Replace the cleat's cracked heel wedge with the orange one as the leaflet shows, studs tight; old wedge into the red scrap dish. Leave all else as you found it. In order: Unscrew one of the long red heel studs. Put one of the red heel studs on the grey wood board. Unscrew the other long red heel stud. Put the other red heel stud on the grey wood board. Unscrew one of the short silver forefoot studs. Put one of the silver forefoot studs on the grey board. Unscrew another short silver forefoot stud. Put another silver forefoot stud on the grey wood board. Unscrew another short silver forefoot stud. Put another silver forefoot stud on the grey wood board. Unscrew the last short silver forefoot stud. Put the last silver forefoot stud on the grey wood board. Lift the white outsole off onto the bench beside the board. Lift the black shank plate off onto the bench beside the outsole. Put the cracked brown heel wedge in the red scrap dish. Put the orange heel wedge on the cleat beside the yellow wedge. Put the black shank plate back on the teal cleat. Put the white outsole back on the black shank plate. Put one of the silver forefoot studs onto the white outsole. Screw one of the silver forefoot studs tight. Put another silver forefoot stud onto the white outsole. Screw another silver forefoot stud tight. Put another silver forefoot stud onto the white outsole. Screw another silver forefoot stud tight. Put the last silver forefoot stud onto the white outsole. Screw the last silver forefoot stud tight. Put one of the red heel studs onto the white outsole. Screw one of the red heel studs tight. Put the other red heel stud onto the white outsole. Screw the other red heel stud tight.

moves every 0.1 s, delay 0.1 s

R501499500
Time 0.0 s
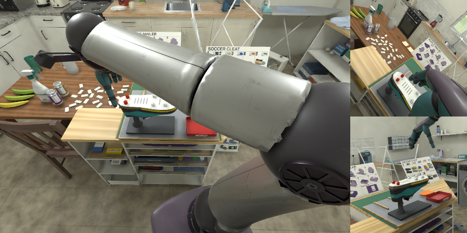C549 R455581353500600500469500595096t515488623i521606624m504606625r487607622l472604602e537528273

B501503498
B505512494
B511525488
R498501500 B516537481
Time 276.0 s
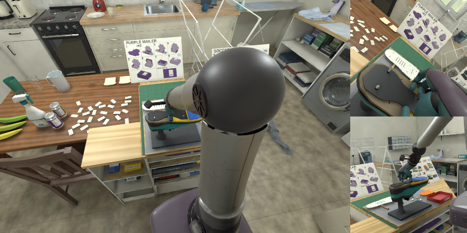C549 R498641381500600500481500598021t517522607i517572608m506544569r490540561l479540555e523530291

hold
Rm500500497r500501497l500501498
hold
Rm500500497l500501498
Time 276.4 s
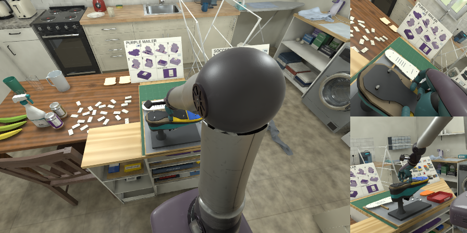C549 R497641381500600500481500598021t517522607i517572608m506544565r490540558l479540553e523530291

R501499499
R500498500m500501498r499501499l500501499
R499497500
R500497500t500511496i502487495r500501499l500501499
Ri502488495r500502499
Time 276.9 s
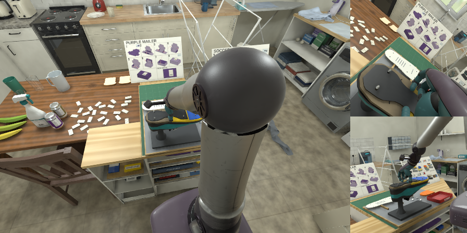C549 R497641381500600500481500598022t517522607i517571608m506545562r490541556l478542551e523530291

hold
R502499499
hold
hold
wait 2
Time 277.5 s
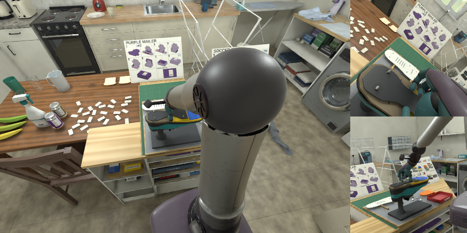C549 R497641381500600500481500598022t517521607i517571608m506545562r490543556l478542550e523530291

R500499500
R499499500
hold
R501499499t500513495i502487495
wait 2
Ri502486494
Rt501514495
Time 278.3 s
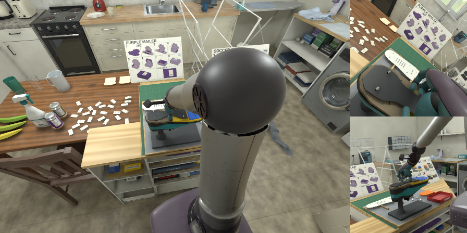C549 R497641381500600500481500598022t517522607i517571608m506545562r490543556l478542550e523530291

Ri503486494
Ri503485494
Rt501515495
hold
R501500499500501500500
Rt500513495i502487494
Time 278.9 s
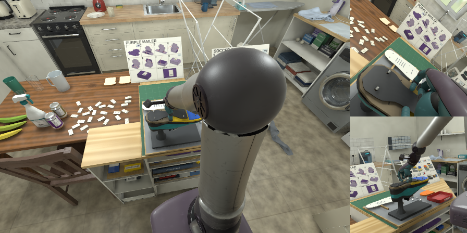C549 R497641381500600500481500598022t517522607i517571608m506545562r490543556l478542550e523530291

Rt500508497i501491497
Rt500507497i501492497
hold
hold
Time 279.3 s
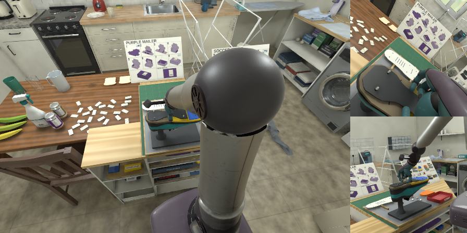C549 R497641381500600500482500598022t517521607i517571608m506545562r490543556l478542550e523530291

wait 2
R501497499
R501491499e499492499
R501484499e499485500
R501481500e498481501
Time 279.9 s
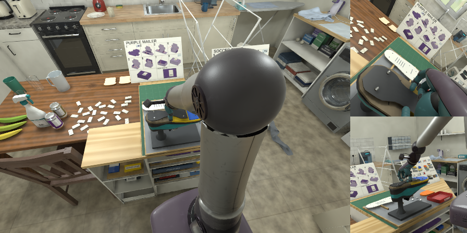C549 R497640381500600500482500598022t517521607i517571608m506545562r490543556l478542550e523531290

R501485500e499485501
Re499491501
R501496499
hold
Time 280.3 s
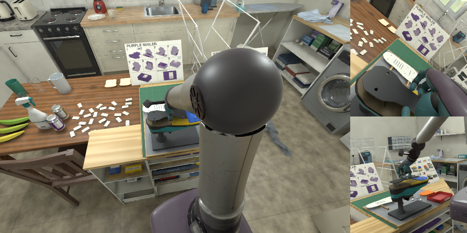C549 R497641381500600500482500598022t517521607i517571608m506545562r490543556l478542550e522530291

hold
R501497499
R501490499
R500483503
R498481518
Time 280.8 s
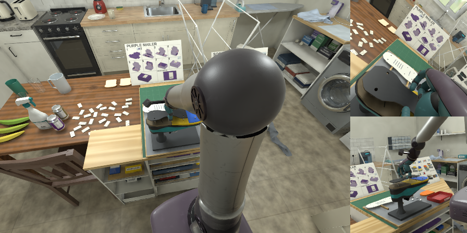C549 R497639381500600500482500598022t517521607i517571608m506545562r490543556l478542550e522530290

R494483537
R490489556
R487495567
R486499573
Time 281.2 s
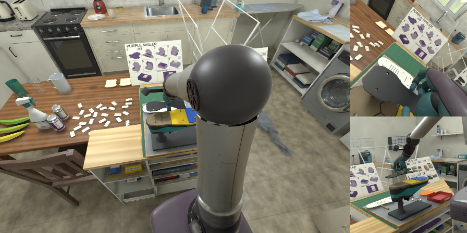C549 R495635393500600500482500598022t517521607i517571608m506545562r490543556l478542550e521531295

R487503574
R487510573501501500500t500510497i501490496
R488518571t500511496i501488495
R489532564502501501500t500513496i502487495
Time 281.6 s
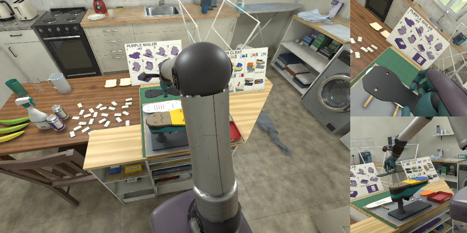C549 R490636417500600499482501598022t517521607i517571608m506545562r490543556l478542550e516539314

R490545556t501515495i503485494
R493558544503500501500t501516494i503484493
R495566533503500501500
R496572523503500502500
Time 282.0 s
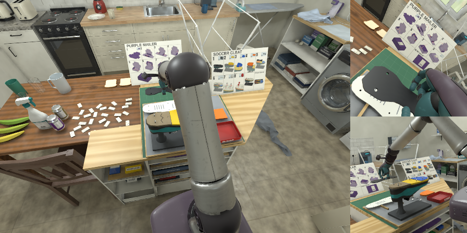C549 R487651435500600500483500598022t517522607i517571608m506545562r490543556l478542550e512552332

R498573517
R499571512
R499565509502500501500
R499552505
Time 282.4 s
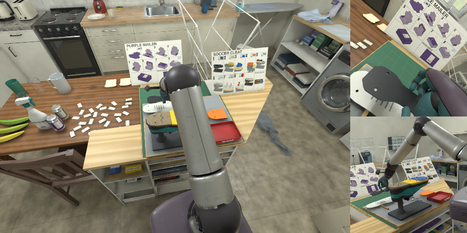C549 R486674441498600502483498598022t517522607i517571608m506545562r490543556l478542550e510567344

R500537502
R501521500
hold
R501503499501500500500
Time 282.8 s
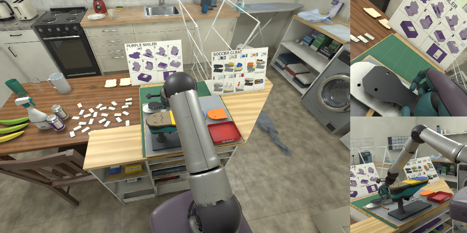C549 R485687442498600503483497598022t517522607i517571608m506545562r490543556l478542550e509577349

hold
hold
hold
R500504499500499501500
R499508499
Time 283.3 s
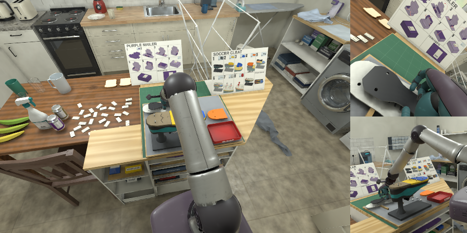C549 R485687442498600504483496598022t517522607i517571608m506545562r490543556l478542550e508577350

R500510499
R500509500500500501500
R500506499
hold
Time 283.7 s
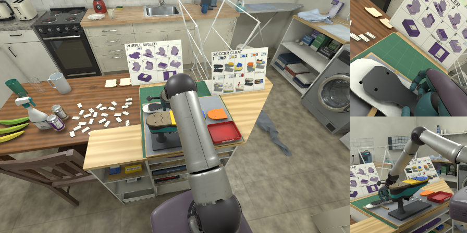C549 R485690442497600503482496598022t517522607i517571608m506545562r490543556l478542550e509579351

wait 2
R501499499
hold
Rt500508498i501492497
Rt499500500i500499500
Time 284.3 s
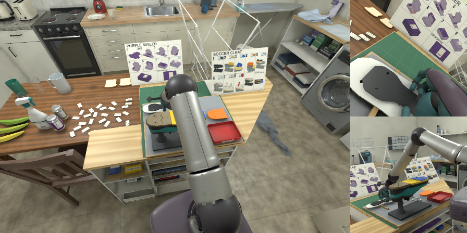C549 R485691442497600503482496598022t517522607i517571608m506545562r490543556l478542550e509580351

Rt500498500i500502500
Rt499496500i500505500
Rt499494500i499508499m500499503r500499502l500499501
Rt500496500i499506499m500499506r500496503l501497503
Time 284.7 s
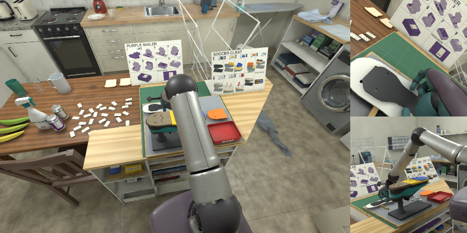C549 R485691442497600503482496598026t516519607i517574608m506545562r490543556l478542550e509580351

Ri499503500m500500507r500499505l500498504
Rm500500506r500499504l501498506
Rm500500506r500502505
Ri500499500r500499505l501500504
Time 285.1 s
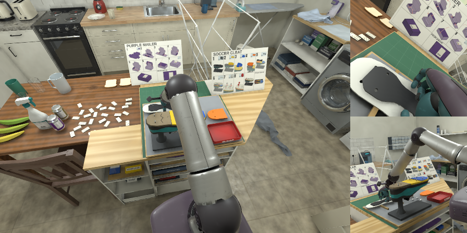C549 R485691442497600503482496598031t516516607i516579608m506544570r490541561l478539556e509580351

R501494499r500499504l500500502
R501486499499500499500m500500501l500500502
R500479500498500498500r500500501
R500475500497500497500
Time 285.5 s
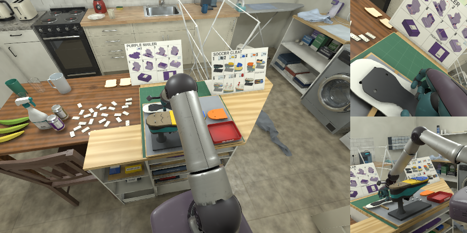C549 R485689442497600503482497598030t516516607i516578608m506544574r490540565l478539559e509579351

R500477500
R501485500498500498500
hold
hold
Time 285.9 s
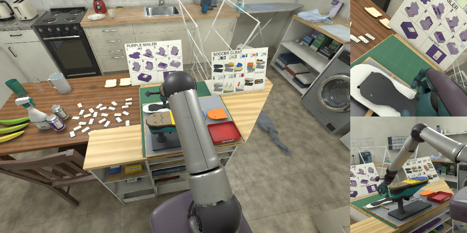C549 R485682443500600500482500598030t516516607i516578608m506544574r490540566l478539560e508575348

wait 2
Rt500500501i500501502m500500501
Rt501496508i501507510m499500512
Rt502487515i502517516m498513535
Rt499478515i505523514m499544548
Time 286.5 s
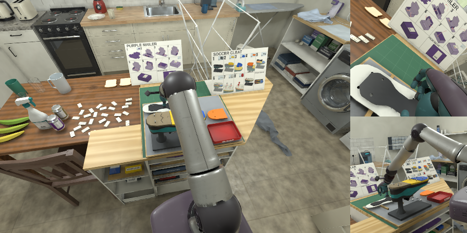C549 R485682443500600500482500598032t516515609i516580612m506543577r490540566l478539560e508575348

Rt499477509i506516507m501558538
Rt499486502i506506501m502548517
Rt499493499i504503499m502526502
hold
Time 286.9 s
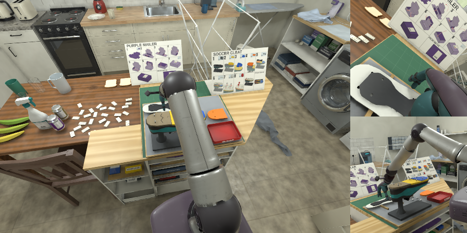C549 R485682443500600500482500598095t516490624i522602625m506597626r490540566l478539560e508575348

Rm500504499
R501494498t499505501i500496501m500499499
R501486497t500515504i499491503m500493501r500500498l501500498
R501471495t500502501i500498501m500497500r500500501l501500500
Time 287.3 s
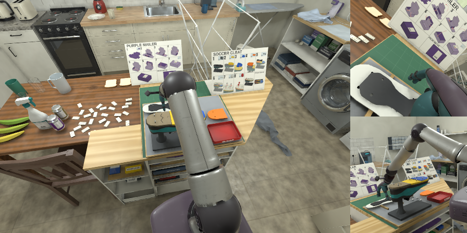C549 R485682442500600500482500598096t515489623i524605624m506606625r490540566l478539560e508575348

R501454493500499500500r500500501
R501437491r500500501l500500501
R501424488
R501418482500499500500
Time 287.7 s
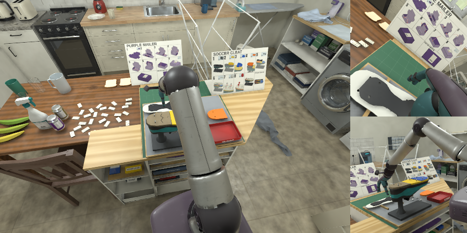C549 R485670441500600500482500598095t515492624i524602626m506603625r490540566l479539559e509567343

R501418472
R501427457500499500500
R501441441500499500500
R502458427
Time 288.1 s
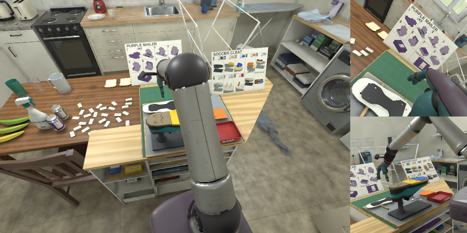C549 R485644433500600500481500598096t515491624i524602625m506603625r490540566l479539559e512551330

R502475418
R502488413
R502496411
R502500414
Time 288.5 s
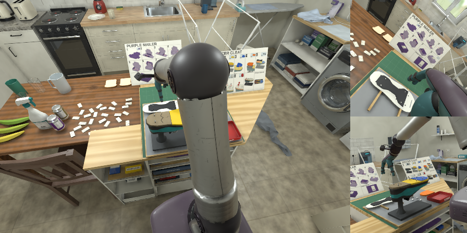C549 R485633409500600501480499598096t515491624i524602625m506603625r490540566l479539559e515537308

R502503421
R502508437
R502514459
R502516479
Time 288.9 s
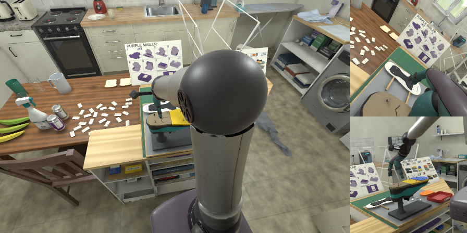C549 R485634382500600501480499598096t515491624i524602625m506603625r490540566l479539559e519530288

hold
hold
hold
hold
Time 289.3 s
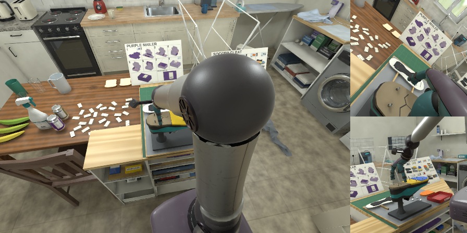C549 R486638378500600500480500598096t515491624i524602625m506603625r490540566l479539559e519530288

hold
R501505499
R501511499
R501516499
R501518499
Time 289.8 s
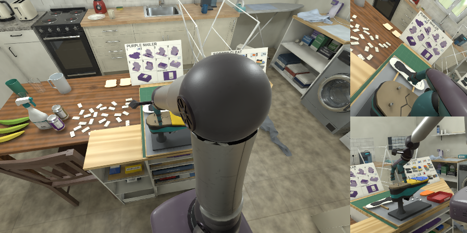C549 R485639378500600500480500598096t515491624i524602625m506603625r490540566l479539559e518530289

R501516499
R501513499
hold
hold
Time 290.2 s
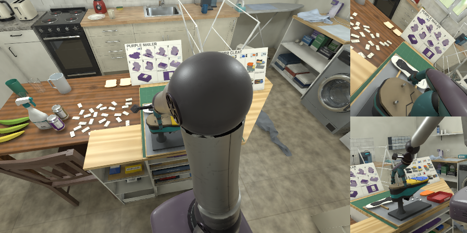C549 R486645378500600500480500598096t515491624i524602625m506603625r490540566l479539559e515531291

hold
R501500499
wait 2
Rt500513500i500490500m500488500
hold
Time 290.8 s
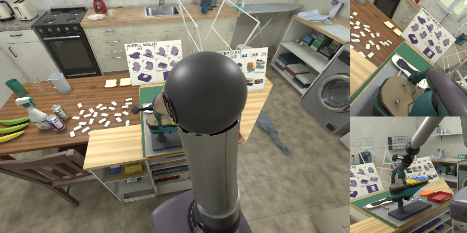C549 R485646378500600500480500598096t515491624i524602625m506603625r490540566l479539559e514532292

Rt500511500i500490499m500488500
Rt500498500i500503500m500501500
Rt500506502i499500501m500497500r500500498l500500499
Rt500515502i499496502m500494500r500500497l501500497
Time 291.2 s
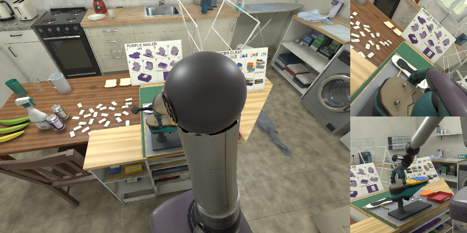C549 R485646378500600500480500598080t515500624i524595625m506595625r490540566l479539559e514532292

Rt500519501i499492501m500490499
Ri500491501m500489499r500500497l501501497
Rr500500497l501500497
Rt500517500m500489500
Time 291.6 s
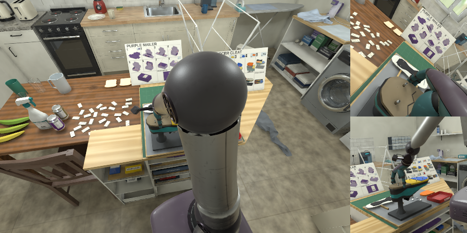C549 R485646378500600500480500598078t515502625i524595626m506595625r490540562l479539556e514532292

Rr500500497l500500498
Rl500500498
hold
Rr500501498l500501498
hold
hold
Rr499501499l500501499
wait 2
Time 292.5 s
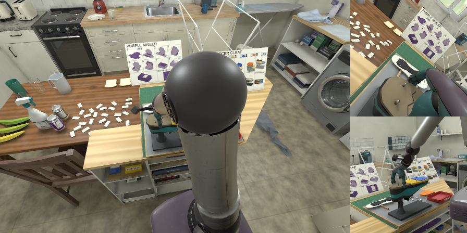C549 R485646378500600500480500598078t515502625i524595626m506595625r490541557l478541551e514532292

R502498500r500501499l500501500
R502497501500499500500
R501497500
hold
hold
